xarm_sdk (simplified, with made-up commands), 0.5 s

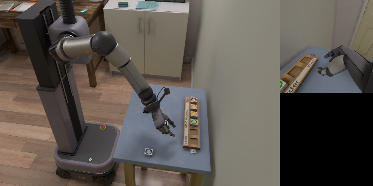R 594 -332 58, 74 -3 -67, -2 -100 2, 24, tips 13 14 104, 13 65 106, 5 36 62, -8 34 55. Base. Camera 581 -1036 851, -14 75 -64, 98 17 -1
arm.set_servo_cartesian([594.2, -331.8, 58.4, 178.3, -47.8, 0.4])
arm.set_gripper_position(257)
arm.move_thumb(12.5, 13.9, 104.3)
arm.move_index(12.5, 65.2, 105.8)
arm.move_middle(5.4, 36.5, 62.4)
arm.move_ring(-8.5, 33.7, 55.2)
base.move(0.0, 0.0, 0.0)

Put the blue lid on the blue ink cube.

arm.set_servo_cartesian([505.0, -421.3, 41.9, 179.4, -47.7, 0.1])
arm.set_gripper_position(264)
arm.move_thumb(12.6, 13.3, 104.4)
arm.move_index(12.5, 64.9, 105.7)
arm.move_middle(5.4, 36.6, 61.9)
arm.move_ring(-8.4, 33.8, 55.3)
